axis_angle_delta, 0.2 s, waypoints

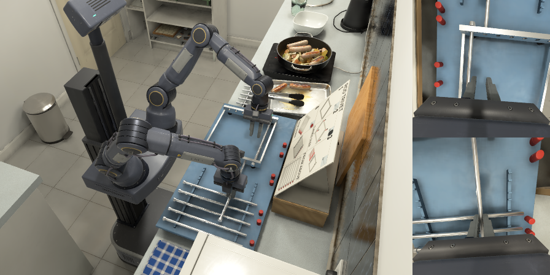R 514 -135 97, 0 7 -100, 100 0 0, 9. L 516 166 128, 0 -21 -98, -100 0 0, 22. Base. Camera 744 -814 1164, -29 62 -73, 92 38 -5

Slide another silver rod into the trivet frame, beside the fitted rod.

right position: -0.2 3.2 0.0; rotation: 0.63 -0.04 0.78 0.1; gripper: 0.0
left position: 0.0 0.0 0.0; rotation: -0.20 -0.92 0.34 0.3
base: 0.1 0.0 0.1
